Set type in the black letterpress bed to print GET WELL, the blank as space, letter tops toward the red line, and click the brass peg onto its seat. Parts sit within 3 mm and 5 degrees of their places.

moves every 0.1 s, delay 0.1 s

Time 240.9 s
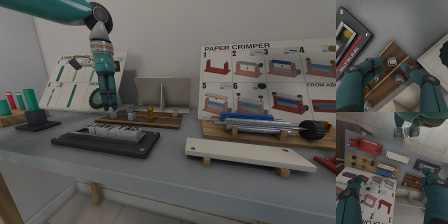C515 R539451288501600500401501487126t500425646i512574647m488574647e605413262 L451517341501600501455500589037t500527646i512473646m488473647e399455287

L499504500500503501500t500491500i500508500m500509500
L498509500500506501500t500488500i500512500m500513500
L499513500500505500500i500511500
L499514500t500496499i500503500m500504499
L500510500t500498500i500502500m500503500
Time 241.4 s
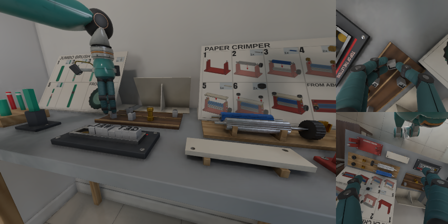C515 R539451288501600500401501487126t500425646i512574647m488574647e605413262 L450521341500600501460499592016t500517646i512484647m488484647e399457287

L500506499t500497499m500504499
L500503499t500493498i500504499m500507498
L500502500t500491497i500505498m500508497
L500502500t500491497i500505498m500509497
L500501499t500491497
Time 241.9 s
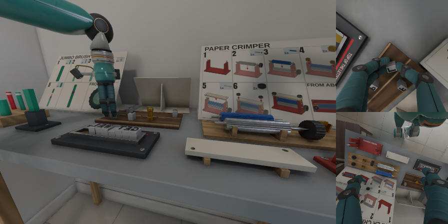C515 R539451288501600500401501487126t500425646i512574647m488574647e605413262 L450523341500600501460499592013t500516645i512488645m488483647e399458287

L500498499
L500494499
L500486500500501500500
L500481498500503500500e500487498
L501483491500508500500t500493497m500511496
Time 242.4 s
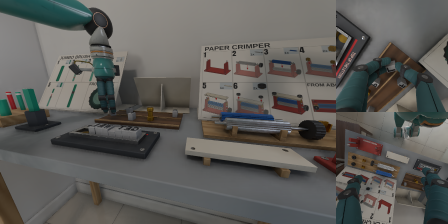C515 R539451288501600500401501487126t500425646i512574647m488574647e605413262 L450518340500600501462499593012t500515645i512490645m488482648e398455287

L501487483500515500500
L501493472500525500500
L502497463500533500500
L503500457499538500500
L503500457499539500500e483496485
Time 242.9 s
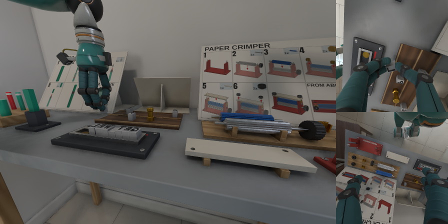C515 R539451288501600500401501487126t500425646i512574647m488574647e605413262 L452514323500600501513499599012t500515645i512490645m488483647e391453280

L502500463499534500500
L502500471500526500500
L501505482500516500500
L500508491499508500500
L500509496499504500500
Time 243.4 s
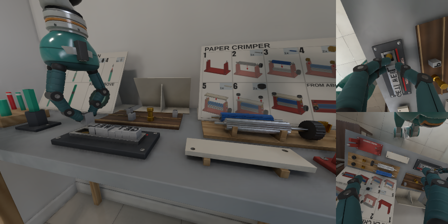C515 R539451288501600500401501487126t500425646i512574647m488574647e605413262 L452516310500600501552499585012t500515645i512490645m488483647e386453276

L501508499
hold
hold
hold
hold
L500502501498500500500
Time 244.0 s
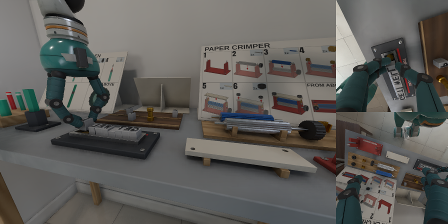C515 R539451288501600500401501487126t500425646i512574647m488574647e605413262 L453518310500600500554500584012t500515645i512490645m488483647e386454277

L500504501497500500500
L501505501
L502504500499500501500
L502504499
L502504499500500500500
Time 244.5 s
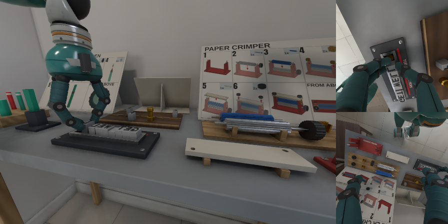C515 R539451288501600500401501487126t500425646i512574647m488574647e605413262 L453521310499600497554503584012t500515645i512490645m488482648e387456278

L503503499
L504502499
hold
L501500500t500494498m500512496
hold
hold
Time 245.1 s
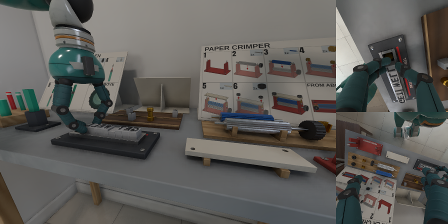C515 R539451288501600500401501487126t500425646i512574647m488574647e605413262 L455522309499600497554503584012t500515645i512490645m488482648e388456279

L500499500t500497499m500506498
L500498500t500499500m500500501
L500495500t500501500i500498500m500498500
L501491500t500503499i500497500m500497499
L503485503t500504499i500495500m500497499
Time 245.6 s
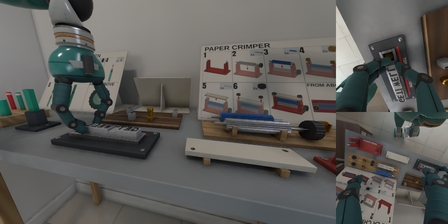C515 R539451288501600500401501487126t500425646i512574647m488574647e605413262 L455521309499600497554503584014t500516646i512490644m488481648e388456279

L507480506t500508500i500491501m500493499
L515481512500501500500i500490502m500495500e515490510
L523485519501502500500m500498500e523491516
L530491525501503500500t500502500i500495501e531496521
L536497529501504500500
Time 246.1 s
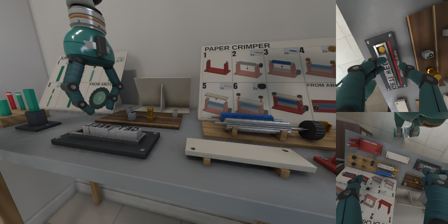C515 R539451288501600500401501487126t500425646i512574647m488574647e605413262 L461512315500600498555502583030t500524645i512479646m488475647e394451283

L538500531501503500500t500501500
L538499531502503499500m500500499
L532500526502503499500i500499500
L525501521
L516501513501501500500
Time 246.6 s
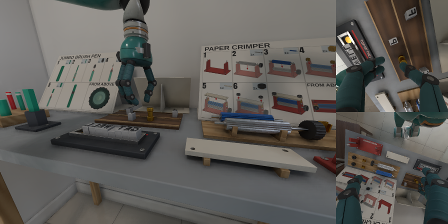C515 R539451288501600500401501487126t500425646i512574647m488574647e605413262 L481511331500600499560501580032t500525645i512476646m488476646e416453294

L509502507501501500500
L503502503
L500502501e499497499
L500501500
hold
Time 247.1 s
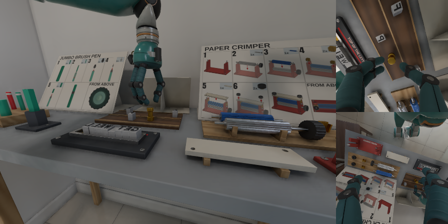C515 R539451288501600500401501487126t500425646i512574647m488574647e605413262 L485511335500600500561500579032t500525645i512476646m488475646e422453296

hold
hold
L499504500t500496500i500505500m500504500
L499509500
L500513500t500496500m500504500
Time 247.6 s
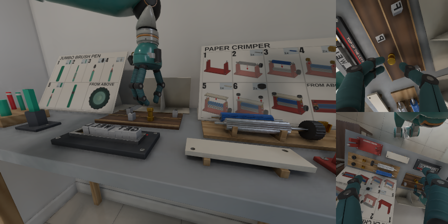C515 R539451288501600500401501487126t500425646i512574647m488574647e605413262 L485513335500600500561500579029t500523645i512478646m488477646e421454296

L501513500t500496500i500505500m500504500
L500509500t500496500i500505500m500504500
L500505500t500496500i500505500m500504500
Lt500496500i500505500m500504500
L500501500t500496500i500505500m500504500
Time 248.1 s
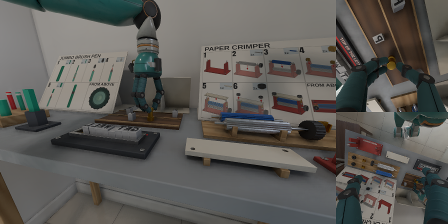C515 R539451288501600500401501487126t500425646i512574647m488574647e605413262 L485518335500600500561500579016t500517645i512485647m488483646e421457297

Lt500501500i500499500m500504500
Li500499500m500504500
Lt500495498i500505498m500502499
Lt500485494i500512496m500508497
Lt500483493i500513495m500509496
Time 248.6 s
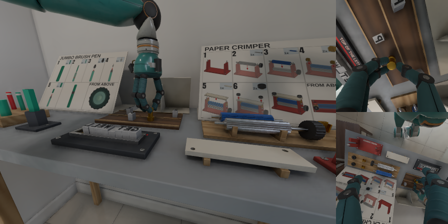C515 R539451288501600500401501487126t500425646i512574647m488574647e605413262 L485518335500600500561500579012t500516645i512487646m488487646e421457297

L500499501t500483493i500514495m500511496
L500496500t500483493i500515494m500513495
L500492500
L499485500
L498481499m500512495
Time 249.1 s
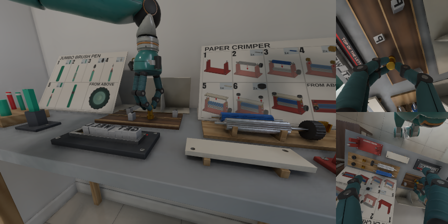C515 R539451288501600500401501487126t500425646i512574647m488574647e605413262 L485514335500600500561500579010t500514645i512487647m488487646e421455296

L493484495t500482491i500516493m500513494
L486488489499500500500t500480490i500518492m500515493
L477494483499499500500t500478488i500520491m500517492e473494490
L469498478499498501500t500477488i500521490m500518492e467494487
L464499475499498501500e464495483
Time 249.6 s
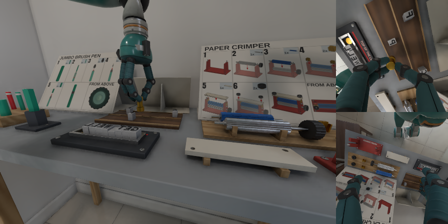C515 R539451288501600500401501487126t500425646i512574647m488574647e605413262 L475509328499600500560501580010t500514644i512487646m488487646e410452292

L462500473499498501500e461496479
L461500472498498501500e462498477
L462500473498498501500e464498475
L468500478499498501500
L476500482
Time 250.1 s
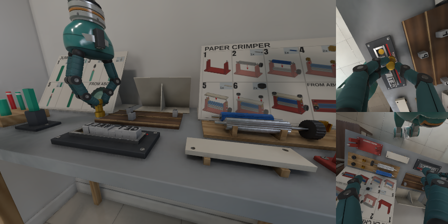C515 R539452288501600500401501487126t500425646i512574647m488574647e605415262 L457510313498600498556502582010t500514644i512487646m488487646e394451280

L485501489499499500500
L492503495
L497503498
hold
hold
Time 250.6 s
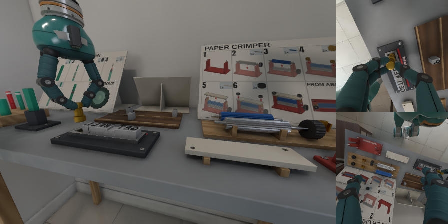C515 R540452288501600500401501487126t500425646i512574647m488574647e605415262 L451511309498600497555503583010t500514644i512487646m488487646e386452274

L500500500
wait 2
L500501500
L501503500499500501500
L501504500
L501504500
L500505500
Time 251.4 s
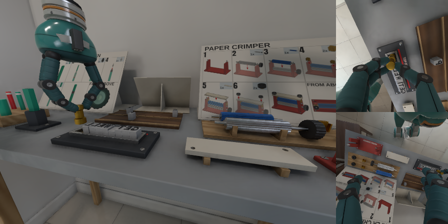C515 R540452288501600500401501487126t500425646i512574647m488574647e605415262 L451512309497600496555504583010t500514644i512487646m488487646e387452275

L500505500
L501504500
L502503500
L501502500
L500501500
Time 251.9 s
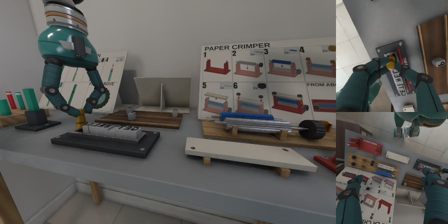C515 R540452288501600500401501487126t500425646i512574647m488574647e605415262 L451515309497600496555504583010t500514644i512487646m488487646e387453275

hold
hold
L500502500
L500504499
L500505499
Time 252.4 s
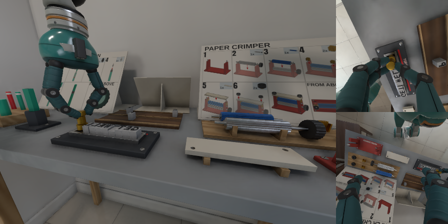C515 R540452288501600500401501487126t500425646i512574647m488574647e605415262 L451516309497600496555504583010t500514644i512487646m488487646e387454275

L500506500
L500507500
L499508500
L499509500
L499510500
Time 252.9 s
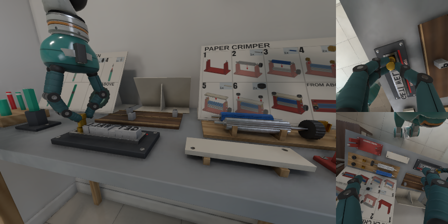C515 R540452288501600500401501487126t500425646i512574647m488574647e605415262 L451518309497600497555504583009t500514644i512487646m488487645e387455276

L500509500
L500510500
hold
L499509500
hold
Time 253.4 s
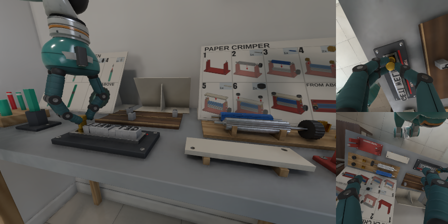C515 R537450286501600500401501487126t500425646i512574647m488574647e603413260 L449517308497600497556504583009t500513644i512487646m488487645e385454275

hold
L499506500
L499504500
L499502500
L499500500e500497499
L499499500e500496499
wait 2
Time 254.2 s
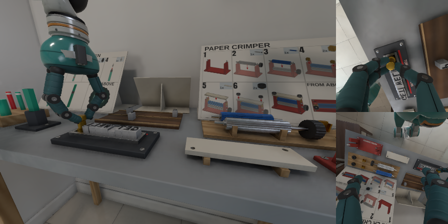C515 R540452288501600500401501487126t500425646i512574647m488574647e605414262 L451518309497600496555504583009t500513644i512487646m488487646e387454276

hold
L499498500
hold
hold
L500498500
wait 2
L500499500t500488494i500511496m500509496
Lt500501500i500501500m500501500
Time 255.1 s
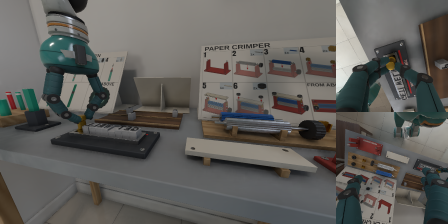C515 R539451288501600500401501487126t500425646i512574647m488574647e605413262 L451517310497600496556504583009t500513644i512487646m488487646e387453277

L500498500t500501500i500499500m500499500
L500497500t500502500i500497500m500497500
L500495500t500503500i500496500m500496500
L500492500t500508500i500491500m500492500
L500487500t500517501i500484500m500484500
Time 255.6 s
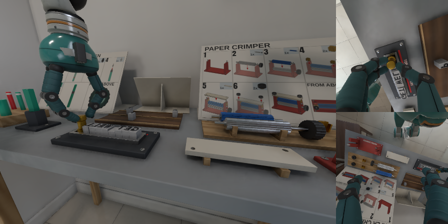C515 R539451288501600500401501487126t500425646i512574647m488574647e605413262 L451515310497600497556504583018t500518645i512482647m488483646e387452277

L501482499t500519501i500481500m500480501
L506477497501500499500t500514500m500485500
L511473494502500499500
L514472491502501499500t500503500e505485500
L515472490502501499500e508483501
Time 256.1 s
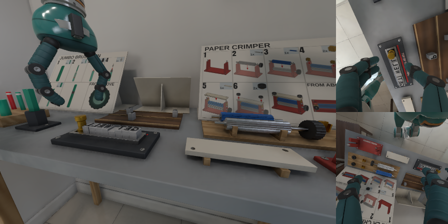C515 R539451288501600500401501487126t500425646i512574647m488574647e605413262 L454503308499600499556502583058t500538645i512463647m488463647e388446276

L511475493501500499500e506486500
L505479497
L501486500
L500491500
L500496500
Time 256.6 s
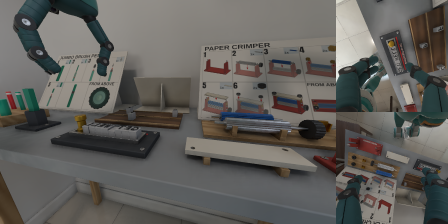C515 R539452288501600500401501487126t500425646i512574647m488574647e605415262 L458493304500600500556500583060t500539646i512462647m488462646e391442275

hold
hold
hold
hold
hold
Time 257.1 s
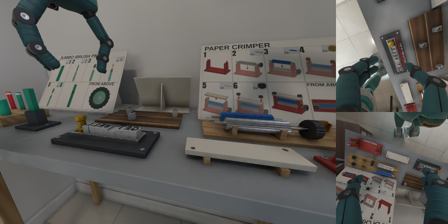C515 R539452288501600500401501487126t500425646i512574647m488574647e605415262 L458492304500600500556500583060t500539646i512462647m488462646e391442275

hold
hold
hold
hold
hold
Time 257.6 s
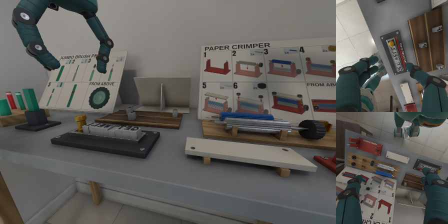C515 R540452288501600500401501487126t500425646i512574647m488574647e605415262 L458492304500600500556500583060t500539646i512462647m488462646e391442275

done
